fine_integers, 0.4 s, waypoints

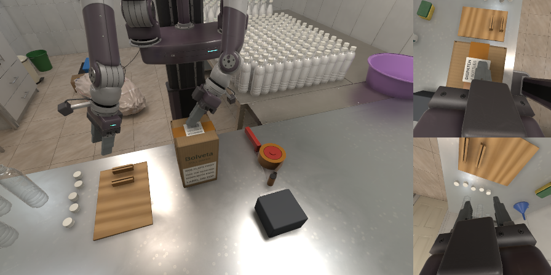R 468 -380 251, 5 -38 -92, 87 46 -14, 50. L 453 -99 255, 11 -62 -78, -99 0 -14, 0. Base. Camera 952 -189 690, -68 19 -71, 28 96 -1
46826,-38029,25093,14411,24705,-4528,5034,45278,-9942,25536,18323,-19303,7856,0,0,0,0

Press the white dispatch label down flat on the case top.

46900,-38058,25053,14412,24715,-4533,5034,45278,-9848,25246,18368,-19346,7748,28,10,-10,-6
